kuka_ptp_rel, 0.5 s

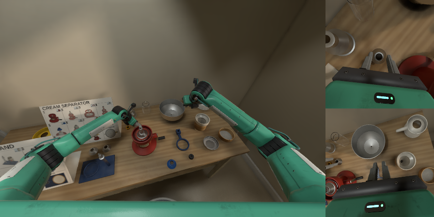R joints 50 32 -51 106 -140 90 43, 657 -156 258, 48 8 -88, 16 -99 0, 13. L joints 43 36 -60 80 -121 57 -11, 677 202 47, 31 -32 -90, -72 -69 0, 42. Torso joints 750. Base. Camera 137 1 762, 70 0 -72, 1 -100 0

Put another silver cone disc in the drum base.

L: PTP_REL {A1 -0.63, A2 -1.01, A3 -0.32, A4 -2.10, A5 -0.34, A6 -1.80, A7 -1.07}
